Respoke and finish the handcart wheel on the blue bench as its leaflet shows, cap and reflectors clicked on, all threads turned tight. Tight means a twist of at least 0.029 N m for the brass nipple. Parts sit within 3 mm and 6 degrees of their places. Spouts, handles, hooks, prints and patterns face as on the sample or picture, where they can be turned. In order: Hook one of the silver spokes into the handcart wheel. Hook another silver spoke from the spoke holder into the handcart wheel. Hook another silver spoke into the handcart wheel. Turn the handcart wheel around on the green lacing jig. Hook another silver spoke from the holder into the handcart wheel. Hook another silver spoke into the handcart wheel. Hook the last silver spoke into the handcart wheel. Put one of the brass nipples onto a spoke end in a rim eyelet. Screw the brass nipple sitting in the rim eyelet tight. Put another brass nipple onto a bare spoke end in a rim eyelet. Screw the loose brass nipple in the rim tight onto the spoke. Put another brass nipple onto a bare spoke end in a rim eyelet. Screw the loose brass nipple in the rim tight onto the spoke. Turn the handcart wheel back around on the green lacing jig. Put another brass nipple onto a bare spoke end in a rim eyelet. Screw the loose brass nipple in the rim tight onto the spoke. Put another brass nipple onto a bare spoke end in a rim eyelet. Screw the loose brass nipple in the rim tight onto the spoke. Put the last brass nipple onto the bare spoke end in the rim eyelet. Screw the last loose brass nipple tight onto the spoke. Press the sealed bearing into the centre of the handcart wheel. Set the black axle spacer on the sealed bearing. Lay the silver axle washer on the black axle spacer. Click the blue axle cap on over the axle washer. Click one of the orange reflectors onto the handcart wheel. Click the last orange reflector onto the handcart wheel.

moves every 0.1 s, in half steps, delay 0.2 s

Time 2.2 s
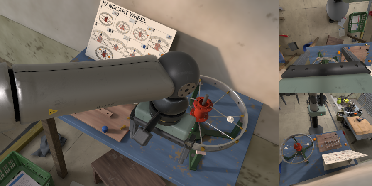C549 R527644330500600500412500548110e445579293

hold
R500494500
R500480500e500482500
R500464500e500464500
R500454500e500456500
R500452500e500458500
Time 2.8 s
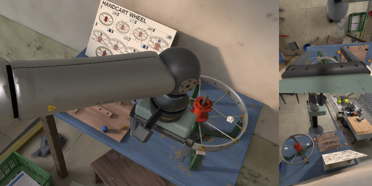C549 R527640330500600500412500547110e445578293

R500456500e500460500
R500462500e500460500
R500474500e500460500
hold
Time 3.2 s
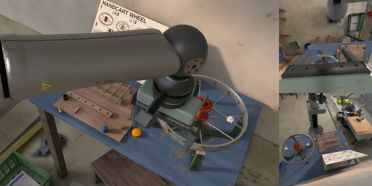C549 R527630330500600500412500547110e445568293

hold
hold
hold
hold
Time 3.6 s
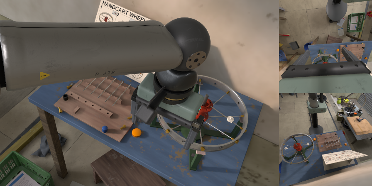C549 R527628330500600500412500547110e445563293

B502500500
B508500500
B515500500
B515500500
hold
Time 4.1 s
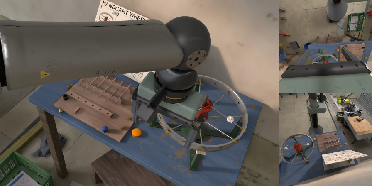C549 R528628331500600500412500547110e446563294

hold
hold
hold
hold
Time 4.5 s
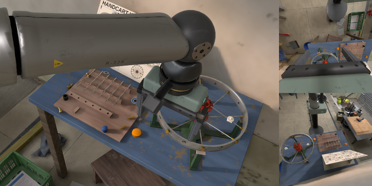C549 R530628335500600500412500547110e447563298

hold
R497502513
R494504529500500500460
R489514551500500500460
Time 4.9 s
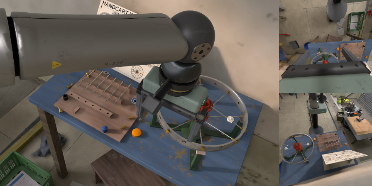C549 R530628335500600500412500547110e447563298

R485526568500500500460
R482542586500500500460
R477554598500500500465
R477560600
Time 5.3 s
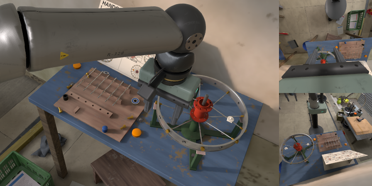C549 R528631345500600500412500548049e449564301

R479564599
R480568597
R477568598
R478568596
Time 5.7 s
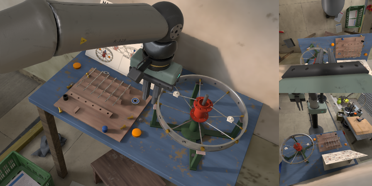C549 R523644367500600500412500548014e455567311

R478570596
R480572594
R480572594
R481574593
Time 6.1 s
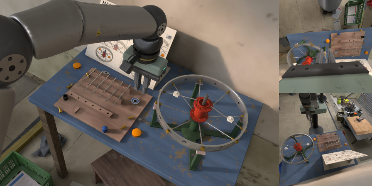C549 R519660389500600500412500548014e462573324

R479574592
R479574592
R479576592
R481578590500502500500
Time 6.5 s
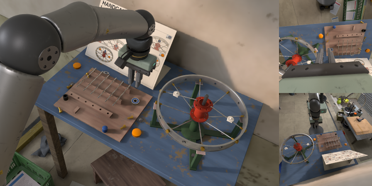C549 R515676410500600500412500548014e467584341

R482580588
R482582586
R482582581
R484576570
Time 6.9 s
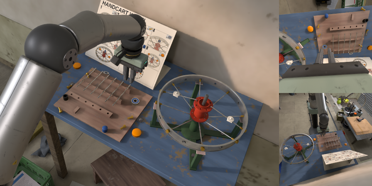C549 R510694430500600499412500548014e470601357

R487566557
R494548539503500500500
R497532523
R500514510
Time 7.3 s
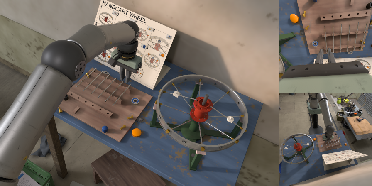C549 R507710446500600499412500548014e471620370

hold
R500500500
hold
hold
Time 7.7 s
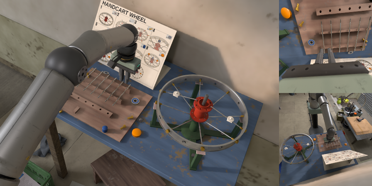C549 R507715449500600500412500548014e471626372

R500508497
R501520496
R502532491
R502540488
R502542488
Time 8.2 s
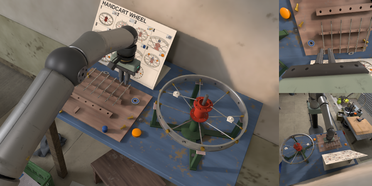C549 R507717448500600500412500548014e471626372

R502540491
R502532494
R500524497
R500518500
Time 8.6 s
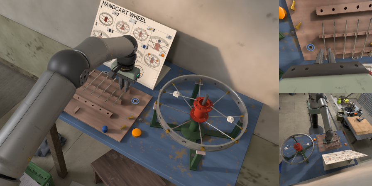C549 R507726446500600500412500548014e472628372

R500512500
hold
R500500500
R500500500500500500486
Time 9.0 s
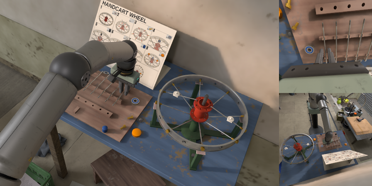C549 R507730446500600500412500548014e472631373

hold
hold
hold
hold
